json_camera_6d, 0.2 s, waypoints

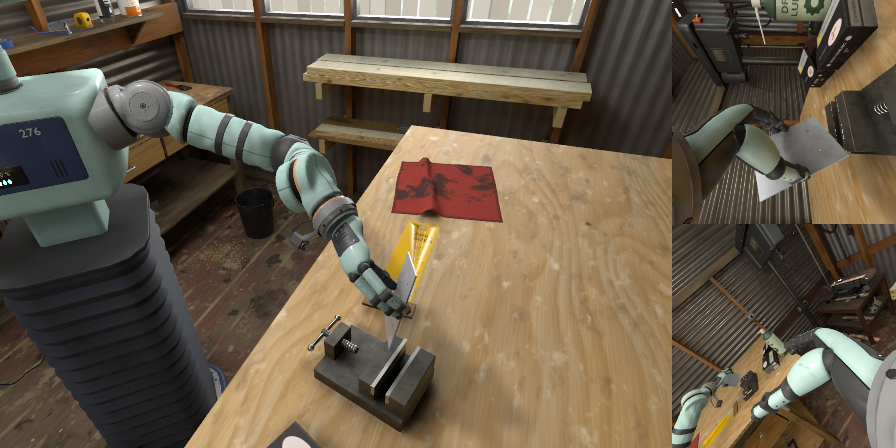R -537 5 447, 95 -9 29, 27 70 -66, 81, tips 13 -10 103, 18 89 104, 3 90 105. L 76 95 542, 72 66 21, 1 -31 95, 60, tips 13 -4 105, 18 -73 106, 4 -80 105. Camera 1643, -3 -81 -59
{"right": {"position": [-0.537, 0.005, 0.447], "rotation": [0.149, -0.705, -0.693, 0.269, 0.703, -0.658], "gripper": 0.081, "thumb": [0.013, -0.010, 0.103], "index": [0.018, 0.089, 0.104], "middle": [0.003, 0.090, 0.105]}, "left": {"position": [0.076, 0.095, 0.542], "rotation": [-0.689, 0.687, 0.232, 0.009, -0.312, 0.950], "gripper": 0.060, "thumb": [0.013, -0.004, 0.105], "index": [0.018, -0.073, 0.106], "middle": [0.004, -0.080, 0.105]}}

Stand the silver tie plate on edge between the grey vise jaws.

{"right": {"position": [-0.537, 0.005, 0.447], "rotation": [0.148, -0.706, -0.693, 0.270, 0.703, -0.659], "gripper": 0.081, "thumb": [0.013, -0.010, 0.103], "index": [0.018, 0.089, 0.104], "middle": [0.003, 0.090, 0.105]}, "left": {"position": [0.075, 0.101, 0.532], "rotation": [-0.658, 0.644, 0.390, 0.159, -0.388, 0.908], "gripper": 0.045, "thumb": [0.013, -0.019, 0.105], "index": [0.017, -0.065, 0.106], "middle": [0.004, -0.074, 0.105]}}
